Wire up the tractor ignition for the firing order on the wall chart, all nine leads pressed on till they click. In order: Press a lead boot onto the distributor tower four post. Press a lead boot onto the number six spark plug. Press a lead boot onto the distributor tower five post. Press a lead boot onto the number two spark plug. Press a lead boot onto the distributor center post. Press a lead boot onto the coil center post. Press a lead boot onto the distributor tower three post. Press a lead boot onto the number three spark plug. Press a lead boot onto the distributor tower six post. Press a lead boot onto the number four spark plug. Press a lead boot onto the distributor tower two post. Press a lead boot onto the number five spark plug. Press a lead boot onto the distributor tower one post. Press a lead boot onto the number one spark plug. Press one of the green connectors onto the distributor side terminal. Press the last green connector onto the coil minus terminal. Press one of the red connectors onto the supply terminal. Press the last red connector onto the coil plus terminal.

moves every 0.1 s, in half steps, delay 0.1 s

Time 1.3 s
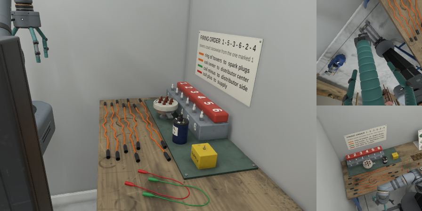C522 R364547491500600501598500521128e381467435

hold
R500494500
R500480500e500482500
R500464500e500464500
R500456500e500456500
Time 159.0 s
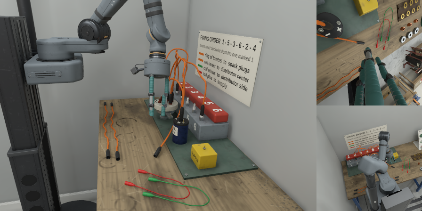C522 R502587442497593464557472423044e480461474

R527584507500500520500
R515570506501500510500
R509554505500498504500
R504540503
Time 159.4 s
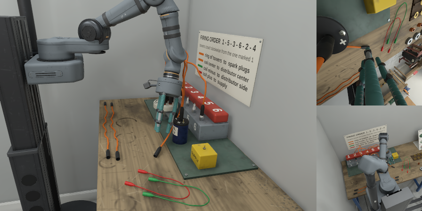C522 R507604443484592464560480423043e497480473

R504524501
hold
R500500500
hold
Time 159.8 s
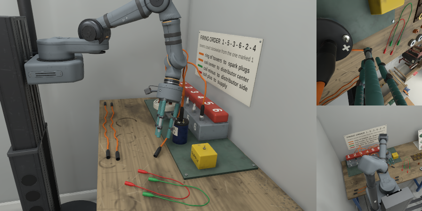C522 R508609443484592464561480423043e500485473

hold
R497514492492502503490
R492530483485502506500
R489540479481502508500
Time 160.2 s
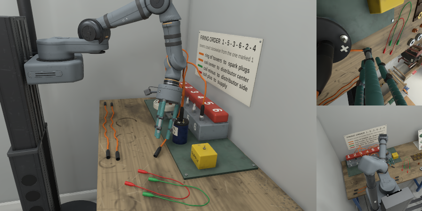C522 R507611442483590461560478423041e501487473

R489542479479502509500
R490542481483500506500
R492538483487500506500
R494530487
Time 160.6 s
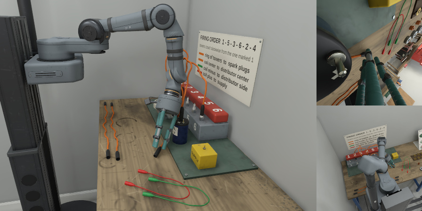C522 R504620438477583449561472426033e505500476

R495524491
hold
R493510495498500502477
R495508495496500502500
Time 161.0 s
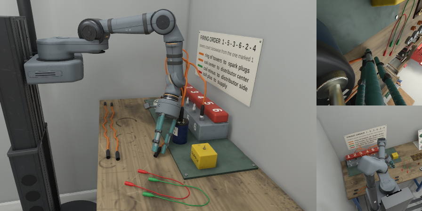C522 R504623437478583449561471426033e506505476

hold
hold
hold
hold
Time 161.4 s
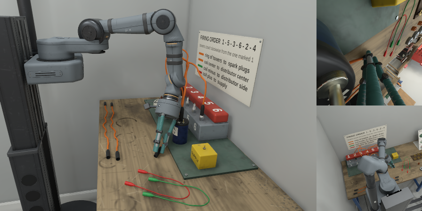C522 R504623437479584450561471426021e506504475

hold
hold
hold
hold
R493482493
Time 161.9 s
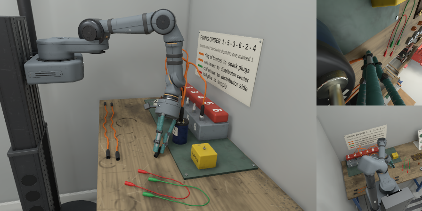C522 R504623437479584450561471426020e506504475

R495456493
R506426499503498494500
R508406499508496485500
R510394497510496483500
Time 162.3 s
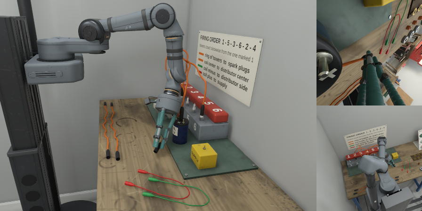C522 R505615436479583449561470427020e504496476

R511392495510496483500
R515394494512496480500
R516394496514494480500
R518394498516492480500
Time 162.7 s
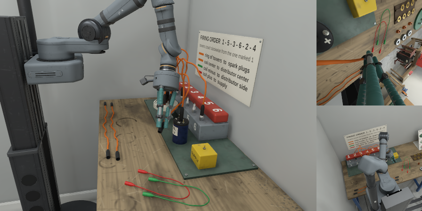C522 R507592435494589455559467427020e490471473

R520396500517492478500
R531398508519492475500
R543402519519490477500
R556412531523488477500
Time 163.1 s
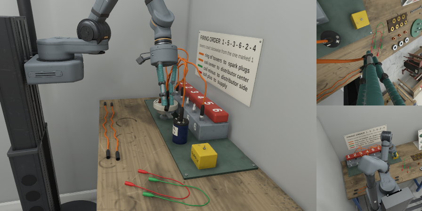C522 R512569436512593466558466426020e469453470

R568422544527486476500
R575438553530484480500
R580452561532482482500
R581468565532482484500
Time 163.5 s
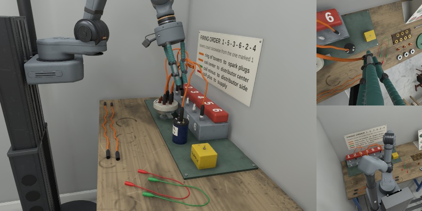C522 R524552444528595484560470426020e457447466

R579478565535480486500
R577486565535478490500
R576490563533476494500
R574496563534476496500
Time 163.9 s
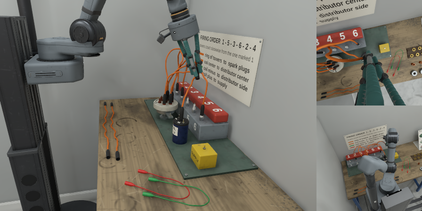C522 R538547456536593507567480428020e462450459

R573502568534474498500
R569504570532474500500
R567508572531474502500
R564514581529474505500
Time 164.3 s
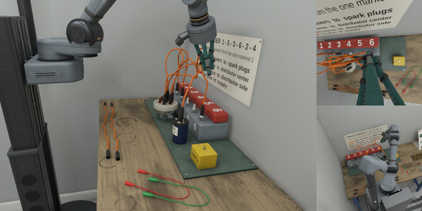C522 R554546471531587537580497440020e478460453

R559522589527474507500
R544534595523474509500
R524546598520476512500
R493558590516478512500
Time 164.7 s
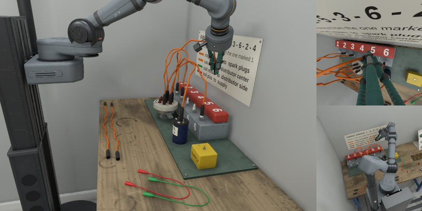C522 R566551489516580557590512458020e497481454

R465566575511480511500
R443568559509482511500
R431570549505484511500
R429570543501486512500
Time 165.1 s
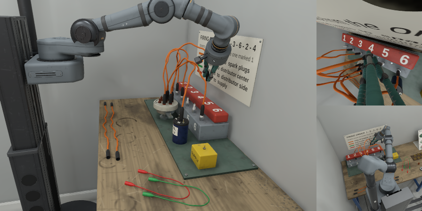C522 R560564505499575566593524474020e503494460

R433566543499486512500
R444558535497488510500
R459552525499490506500
R477544513
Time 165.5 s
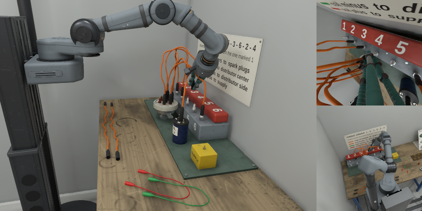C522 R546578514486575565593532483020e504496465

R492534503
R498520498502500500500
hold
hold
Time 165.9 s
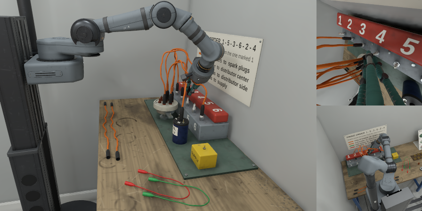C522 R543586516484575564593533485020e505499467

hold
hold
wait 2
R504506498
R503514496
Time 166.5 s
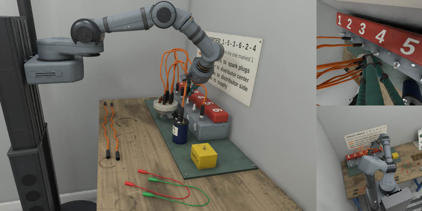C522 R543586516484576563593533485020e505498467

R501520496
R502522498
R502516500
R502510500
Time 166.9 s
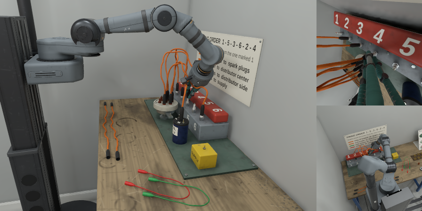C522 R543589516484576563593533485020e506501467

hold
R501504496
R501508496
R501512496
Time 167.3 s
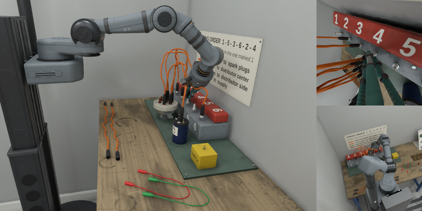C522 R543590516484576563593533485020e506502467

hold
hold
hold
R502508498
R502514500
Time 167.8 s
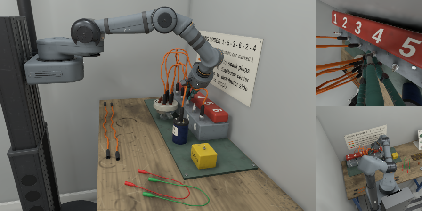C522 R543591516484576563593533485020e506503467

R502518502
R500520504
R500520504
R501524506
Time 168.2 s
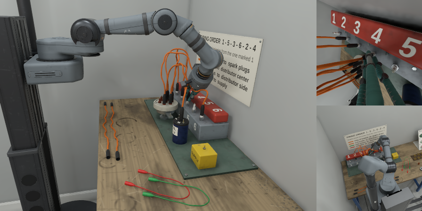C522 R543593516484575564593533484020e506505467

R500528504
R499528504
R500528504
R502528504
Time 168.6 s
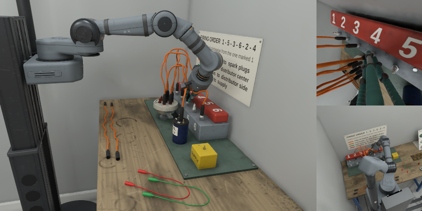C522 R543594516484575565593533485020e507506467

R501528506
R501526508
R500522504
R502516502
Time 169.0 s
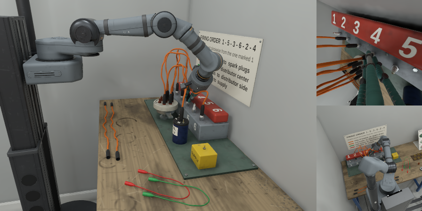C522 R543594516484574565593533485020e507507467

R502510500
R502506498
R502504498
hold
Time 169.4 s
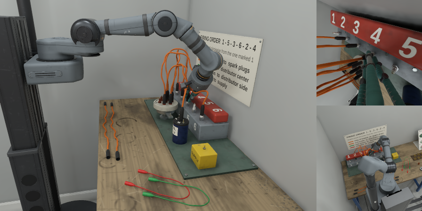C522 R543594516484575564593533485020e506506467

hold
R502504498502500500510
R502504498502500500509
hold
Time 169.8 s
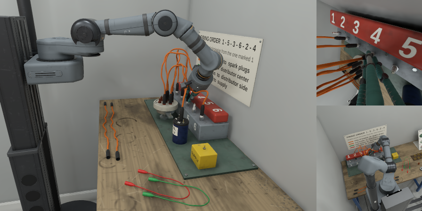C522 R543594516484575564593533485021e506505467

hold
R503490492
R508472481
R514446468
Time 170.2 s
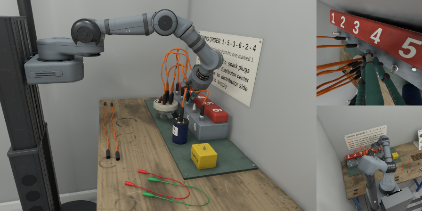C522 R543593515484576563593533485029e506505467

R519422459
R520408453
R520402451
R518400453498506500514
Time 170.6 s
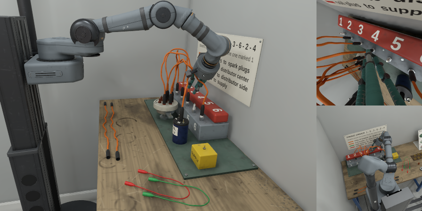C522 R547577507484575564593532484029e505498462

R517398458490514499500
R514394468484522498500
R512392480479526496500
R509394493477528497500
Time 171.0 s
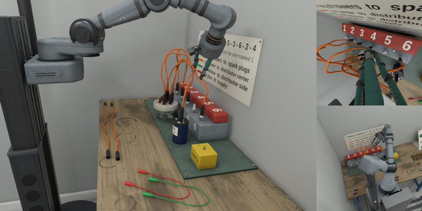C522 R551555498493581558591529470043e499485459

R508398501476530499500
R500406504476530501500
R489414507478530501500
R468434506478530503500
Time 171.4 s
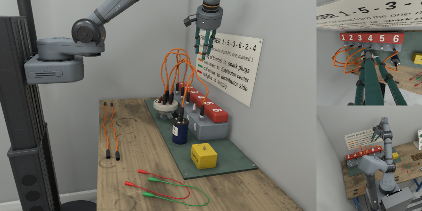C522 R552535498505589545583521449043e489468465

R444458501478530503500
R431482498476530503500
R427500497476530505500
R431512498479532507500
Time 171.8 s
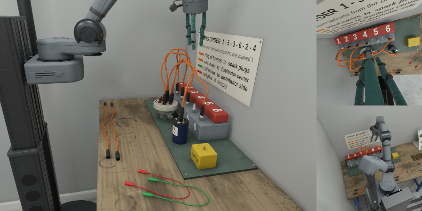C522 R539525498513596526567510426043e473455472

R437518498479532509500
R439520495479532509500
R441522497479532511500
R445524497481532510500
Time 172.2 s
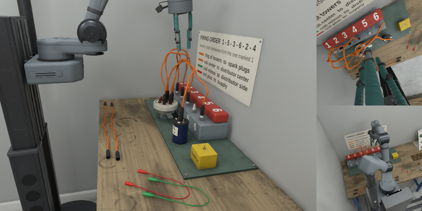C522 R526529498513599508547501412043e460448478

R447524498481534512500
R460518499485526510500
R480508498493512505500
R496502499
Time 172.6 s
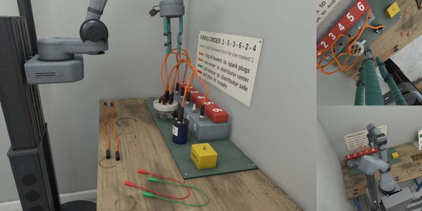C522 R516533498507600495528493404043e456447484

hold
hold
hold
hold
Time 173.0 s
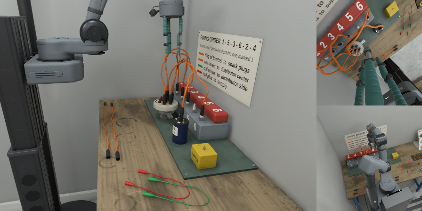C522 R516533497507600495528493404043e456447484

R498500502
hold
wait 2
R500502502
R495508507502502504500
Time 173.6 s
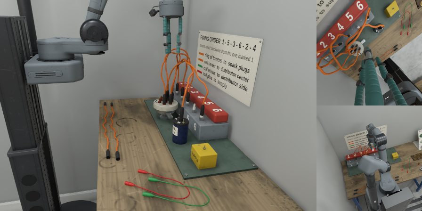C522 R516533498507600495528493404043e456447484

R486516518507502507500e513506492
R477526529510502513500e517508492
R467534540514504518500e524510495
R454540554519508524500e530512498
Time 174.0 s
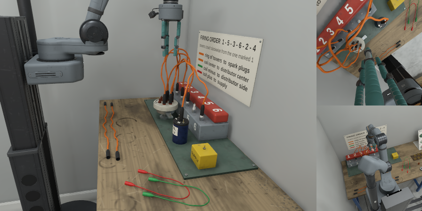C522 R513536501501600498527498404043e458448484

R442544566522510530500e534516498
R428546573523512536500e538520499
R419544580525516539500e540526499
R410540586525520543500e538530501
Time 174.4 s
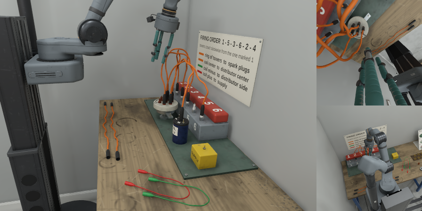C522 R499547517477596515517519403043e465452484

R402536587524524547500e539536503
R398530587522528552500e537542506
R398524587521532554500e533548510
R402520585517536556500e525554509
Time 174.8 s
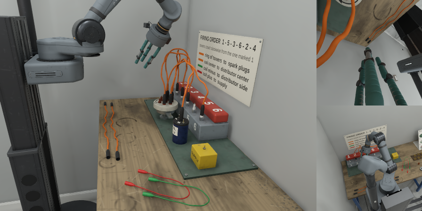C522 R480554533453582533493534406043e473459485

R409520580511540557500e517558510
R416522573505544556500e510564513
R427530565501548554500e504564516
R437542558496550551500e496572517
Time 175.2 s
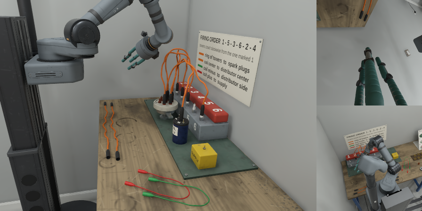C522 R460559550437555555454530416043e478471489

R448554549490550548500e486572516
R454566536485548544500
R461580523481548539500
R469592512476548533500
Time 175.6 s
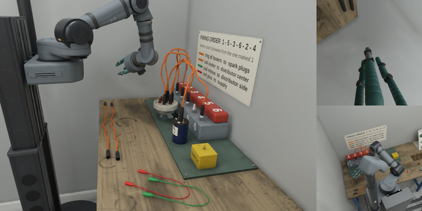C522 R447572561445537575419498441043e476487494

R472598499473544529500
R472600485473542526500
R475600475474538519500
R478596468474534515500
